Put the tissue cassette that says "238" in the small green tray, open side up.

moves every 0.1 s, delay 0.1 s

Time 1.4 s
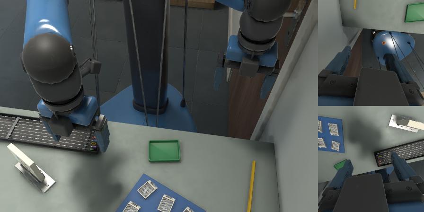C552 R458634335500600500403500526094e436578412 L545629366500600500403500526094e523590440

hold
L495501497500501500500
L488503491500503500460
L480506482500506500460
L471509475500508500460
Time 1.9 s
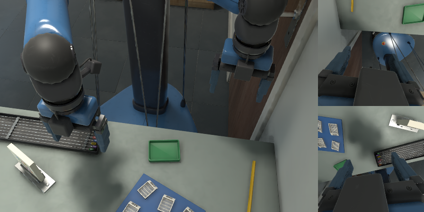C552 R458634335500600500403500526094e436578412 L541630363500600500404500529094e524590440

L465511470500510500500
L462513468499511501460
L461514468499511501464
L460515467500511501500
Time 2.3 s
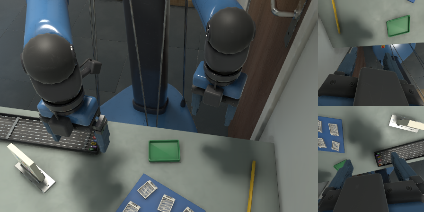C552 R458634335500600500403500526094e436578412 L526636350500600500410500543057e527590430

L461516467500511501500
L462517468499511500500
L462519469499511500500
L463522469500511501500
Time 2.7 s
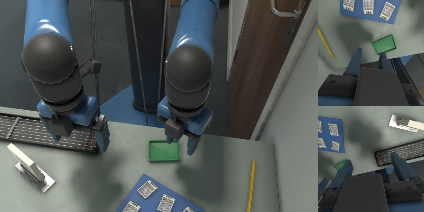C552 R458634335500600500403500526094e436578412 L509643336501600500418500558042e525590416

L466524471500511501500
L469525474499510501500
L476523480499508501500
L485519487499506500500
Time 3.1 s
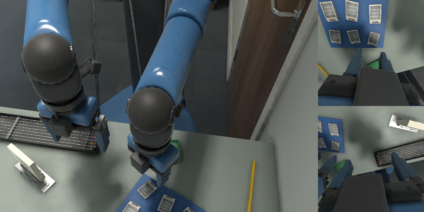C552 R458634335500600500403500526094e436578412 L494654324500600501428500570042e519586401

L493512494499504500500
L498504498
hold
hold
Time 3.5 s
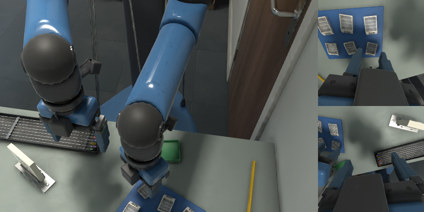C552 R458634335500600500403500526094e436578412 L491658321500600500432500573042e516584396

L500501501
L500505501
L500509501
L500512500
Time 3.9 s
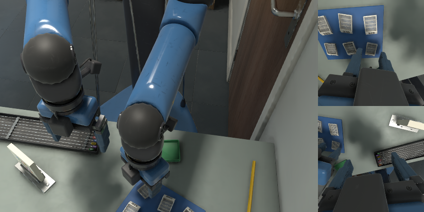C552 R458634335500600500403500526094e436578412 L491660322500600500432500573042e516584396

L500514500
L500512500
L500509500
L500505500
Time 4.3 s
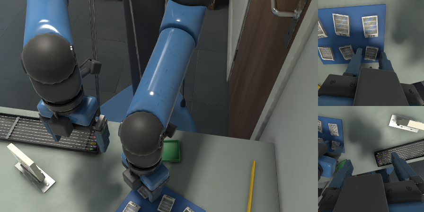C552 R458634335500600500403500526094e436578412 L491665322500600500432500573042e516583394

L500503500
hold
hold
L500500501500500500460
L500500501500500500460
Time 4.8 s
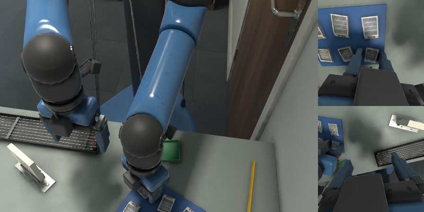C552 R458634335500600500403500526094e436578412 L491667322500600500432500573042e516583394

L500499500500500500460
L500499500500500500460
hold
hold
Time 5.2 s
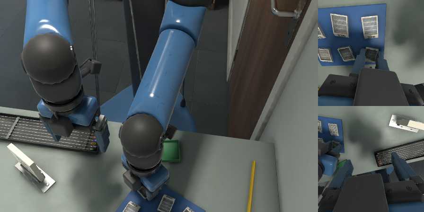C552 R458634335500600500403500526094e436578412 L491667322500600500432500573027e516583394

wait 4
L500493500
L500486501500499500500
L502483505500492500500
L504483511500484500500
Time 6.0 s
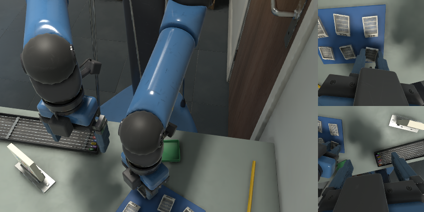C552 R458634335500600500403500526094e436578412 L491664322500600500431500573027e516584395

L506487516500481500500
L508493520501481500500
L509497522501481500500
L508500523500481500500
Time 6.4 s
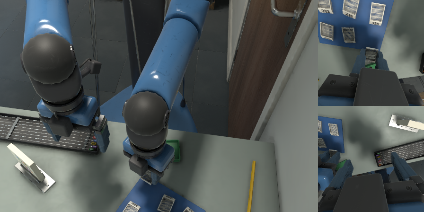C552 R458634335500600500403500526094e436578412 L494658328500600500415500552027e519587403

L508501523500481500500
L508501522500481500500
L509502522500481500500
L509502522500482500500
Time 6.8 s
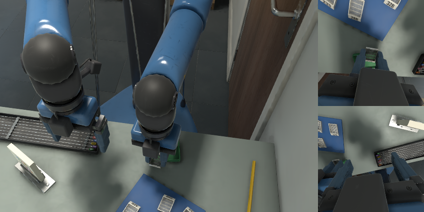C552 R458634335500600500403500526094e436578412 L497658338500600500403500525027e522589414

L508501520500484500500
L506501517500486500500
L503501510500492500500
L501500503
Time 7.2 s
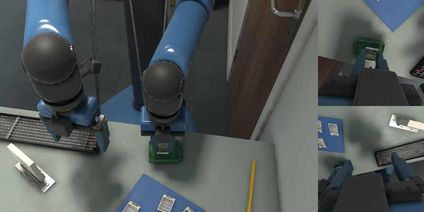C552 R458634335500600500403500526094e436578412 L501659347500600500400500500027e525590423

hold
hold
L500505500
L501509500
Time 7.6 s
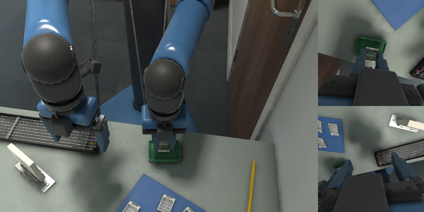C552 R458634335500600500403500526094e436578412 L501659348500600500400500498027e526590423

L501512500
L500513500
L500511500
L500509500
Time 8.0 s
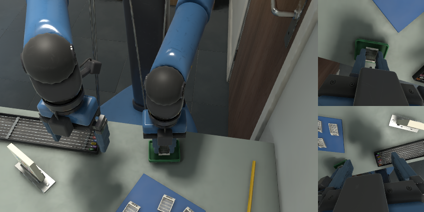C552 R458634335500600500403500526094e436578412 L502664348500600500400500498027e525590422

L500506500
L500503500500499500511
hold
hold
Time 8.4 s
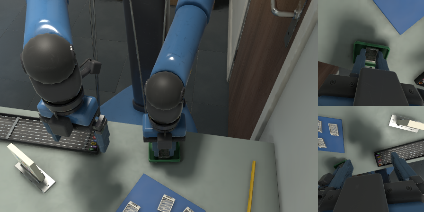C552 R458634335500600500403500526094e436578412 L501667348500600500400500498027e525590422

hold
hold
hold
hold
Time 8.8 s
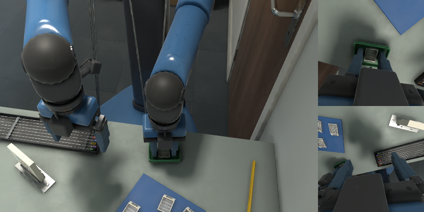C552 R458634335500600500403500526094e436578412 L502667348500600500400500497038e525590422

hold
L500492500
L500482500500500500540
L500471500500500500540
L500464500500500500540
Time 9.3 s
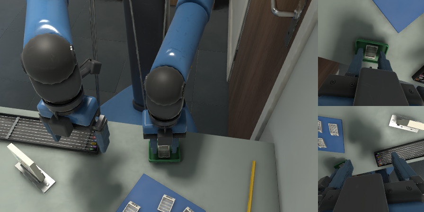C552 R458634335500600500403500526094e436578412 L502662348500600500400500497038e525590423

L500461500500500500540
L500463500500500500536
L500472500
L500482500
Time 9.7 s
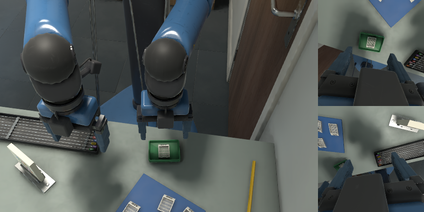C552 R458634335500600500403500526094e436578412 L502645348500600499400500498093e526590424

L500490500
hold
hold
hold
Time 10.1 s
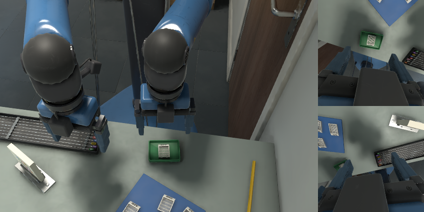C552 R458634335500600500403500526094e436578412 L502642348500600500400500498094e526590424

hold
hold
hold
hold
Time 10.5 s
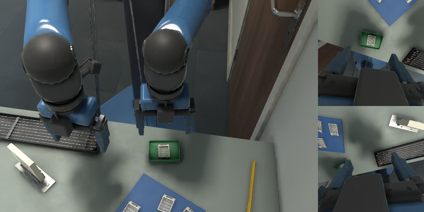C552 R458634335500600500403500526094e436578412 L502642348500600500400500498094e526590424

hold
hold
hold
hold
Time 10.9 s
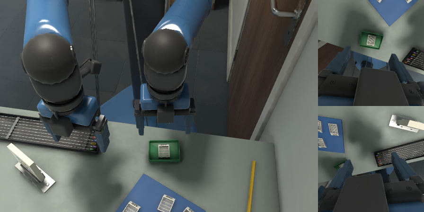C552 R458634335500600500403500526094e436578412 L502642348500600500400500498094e526590424

done
